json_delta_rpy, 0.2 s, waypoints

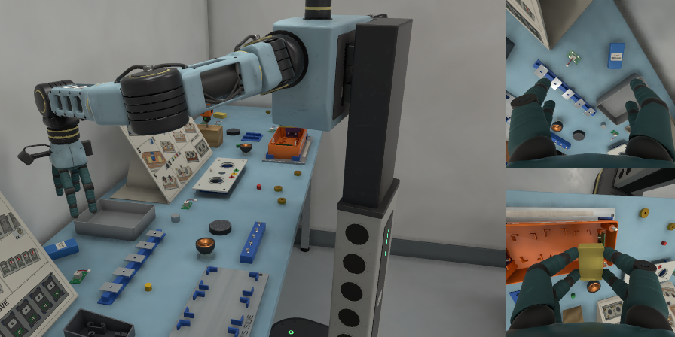R 292 -412 125, -7 27 -96, -24 93 28, 29, tips 19 -22 130, 19 23 131, -19 23 131, -19 -22 131. L 428 443 165, 0 0 -100, 88 -47 0, 110, tips 19 63 131, 19 -63 131, -19 -63 131, -19 63 131. Base. Camera -315 1043 597, 42 -82 -39, -89 -46 -1

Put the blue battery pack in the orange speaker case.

{"right": {"position": {"x": -1.6, "y": 7.5, "z": -42.1}, "grip": 0.13, "thumb": {"thumb_x": 0.0, "thumb_y": 29.1, "thumb_z": -13.1}, "index": {"index_x": 0.0, "index_y": -44.8, "index_z": -29.8}, "middle": {"middle_x": 0.0, "middle_y": -45.9, "middle_z": -30.0}, "ring": {"ring_x": 0.0, "ring_y": 44.0, "ring_z": -29.0}}, "left": {"position": {"x": 28.6, "y": 4.3, "z": -39.0}, "rotation": {"roll": 0.1, "pitch": 0.0, "yaw": 0.0}, "grip": 0.80, "thumb": {"thumb_x": 0.0, "thumb_y": -11.7, "thumb_z": 0.0}, "index": {"index_x": 0.0, "index_y": 11.8, "index_z": 0.0}, "middle": {"middle_x": 0.0, "middle_y": 11.7, "middle_z": 0.0}, "ring": {"ring_x": 0.0, "ring_y": -11.7, "ring_z": 0.0}}, "base": {"forward": 0.0, "left": 0.2, "turn_left": 0.0}}
